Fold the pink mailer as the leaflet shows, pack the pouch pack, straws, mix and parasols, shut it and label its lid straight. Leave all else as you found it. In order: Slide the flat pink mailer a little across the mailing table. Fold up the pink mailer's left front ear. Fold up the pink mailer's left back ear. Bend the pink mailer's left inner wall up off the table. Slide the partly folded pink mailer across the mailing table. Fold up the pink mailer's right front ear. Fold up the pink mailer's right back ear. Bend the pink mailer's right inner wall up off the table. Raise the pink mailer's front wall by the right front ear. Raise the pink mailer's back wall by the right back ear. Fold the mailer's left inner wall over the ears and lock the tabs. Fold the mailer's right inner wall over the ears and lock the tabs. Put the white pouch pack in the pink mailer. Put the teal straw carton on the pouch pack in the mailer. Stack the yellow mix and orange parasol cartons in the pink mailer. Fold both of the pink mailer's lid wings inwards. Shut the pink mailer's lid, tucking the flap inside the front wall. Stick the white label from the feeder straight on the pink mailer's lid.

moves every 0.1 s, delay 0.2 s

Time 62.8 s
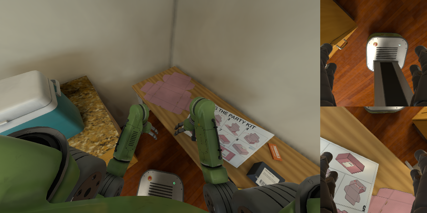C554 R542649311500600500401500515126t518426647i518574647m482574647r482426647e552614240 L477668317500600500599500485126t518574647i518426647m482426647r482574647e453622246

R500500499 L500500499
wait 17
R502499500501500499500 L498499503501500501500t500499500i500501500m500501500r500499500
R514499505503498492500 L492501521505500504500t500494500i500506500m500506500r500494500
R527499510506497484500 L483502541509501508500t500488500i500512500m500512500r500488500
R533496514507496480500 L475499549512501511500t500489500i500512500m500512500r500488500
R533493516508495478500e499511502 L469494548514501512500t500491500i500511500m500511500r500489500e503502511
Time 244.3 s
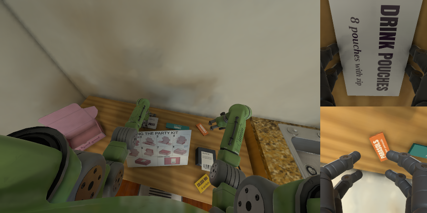C554 R599673334499598517400500493040t519472647i518528647m482528647r482472646e563621255 L470712365500600500480500402109t519563648i518438647m482439648r482563647e460622292

L499469498
L493461497500499500500
L484458494499497500500
L466470488499492500500
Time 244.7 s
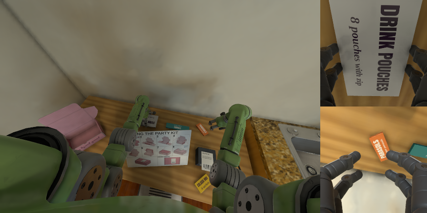C554 R599673334499598517400500493040t519472647i518528647m482528647r482472646e563621255 L469699364500600501480501402109t519563648i518438647m482438648r482563647e459618289

L449486482499488500500
L441495479499487500500
L440495480500487500500
L440495480500487500500
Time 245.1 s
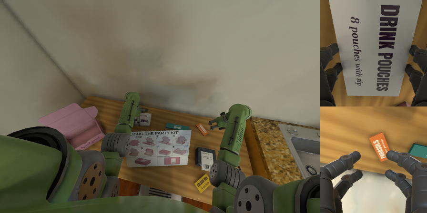C554 R599673334499598517400500493040t519472647i518528647m482528647r482472646e563621255 L450691358501600500495500400109t519563648i518438647m482438648r482563647e453616281

L441495479499487501500
L441495479499488501500
L441494480500488501500
L441495480500488501500
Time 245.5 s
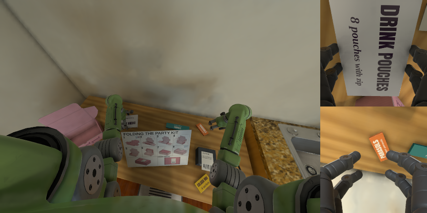C554 R599673334499598517400500493040t519472647i518528647m482528647r482472646e563621255 L425689349501600500514500401109t519563648i518438647m482438648r482563647e447616276

L441495480500488501500
L441495479499488501500e481501502
L442494479499488501500
L442494480500488501500
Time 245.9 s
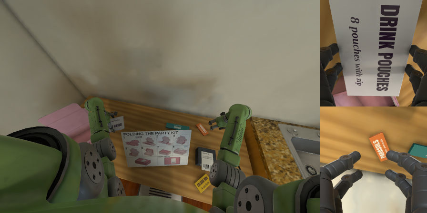C554 R599673334499598517400500493040t519472647i518528647m482528647r482472646e563620256 L399686341501600500532500405109t519563648i518438647m482438648r482563647e439615275

L441494480500488501500r500483503
L441495480500487501500
L441494480500487501500
L442494480500487501500
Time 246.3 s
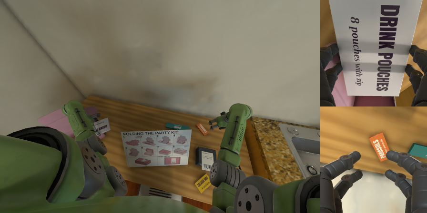C554 R599672334499598517400500493040t519472647i518528647m482528647r482472646e563620256 L374684332501600500549500413109t519563648i518438647m482438648r482563647e428613277

L446494482500487501500
L466495488500492501500
L488497495500497501500
hold
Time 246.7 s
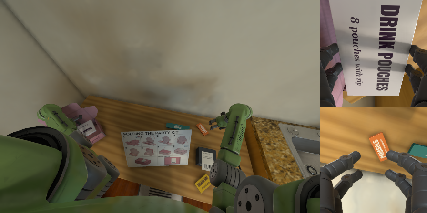C554 R599672334499598517400500493040t519472647i518528647m482528647r482472646e564620256 L353682325501600500563500422109t519563648i518438647m482438648r482563647e415609279

hold
hold
hold
L501499500
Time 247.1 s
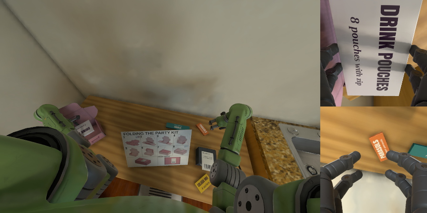C554 R599672334499598517400500493040t519472647i518528647m482528647r482472646e563620256 L353682325500600500563500423109t519563648i518438647m482438648r482563647e414609279

hold
L501499500
hold
hold
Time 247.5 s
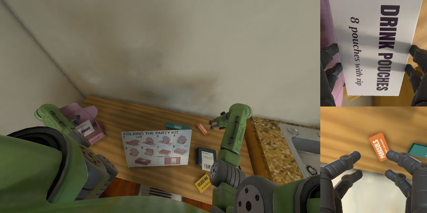C554 R599672334499598517400500493040t519472647i518528647m482528647r482472646e564620256 L353682325500600500563500423109t519563648i518438647m482438648r482563647e415609280

hold
L499516501
L496534503
L497542502
L498542501
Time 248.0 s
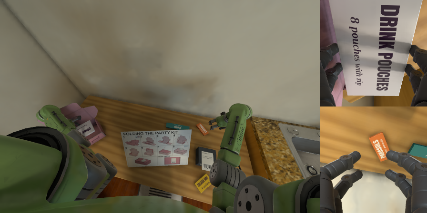C554 R599672334499598517400500493040t519472647i518528647m482528647r482472646e563620256 L352689326500600500563500423109t519563648i518438647m482438648r482563647e412611281

L500538500
L500532500
L501524499
L501516499
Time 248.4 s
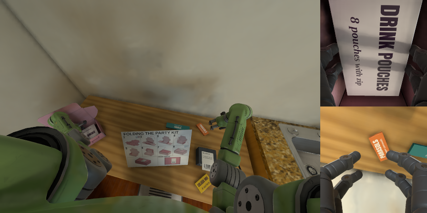C554 R599672334499598517400500493040t519472647i518528647m482528647r482472646e564620255 L351706326501600500563499423109t519563648i518438647m482438648r482563647e409615284

L501508499
hold
hold
hold
